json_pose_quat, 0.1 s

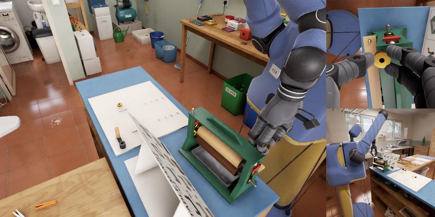R 421 262 1127, 1 -1 -100, 99 16 1, 15, tips 0 -20 176, 15 18 178, -15 17 178. Base. Camera 830 580 1595, -21 -75 -62, -96 27 0
{"arm": {"position": [0.421, 0.262, 1.127], "rotation": [0.006, 0.648, 0.761, -0.001], "gripper": 0.015, "thumb": [0.000, -0.020, 0.176], "index": [0.015, 0.018, 0.178], "middle": [-0.015, 0.017, 0.178]}, "base": [0.000, 0.000, 0.000]}

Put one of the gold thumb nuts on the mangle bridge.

{"arm": {"position": [0.421, 0.262, 1.120], "gripper": 0.001, "thumb": [0.000, -0.003, 0.169], "index": [0.015, 0.004, 0.173], "middle": [-0.015, 0.003, 0.172]}}
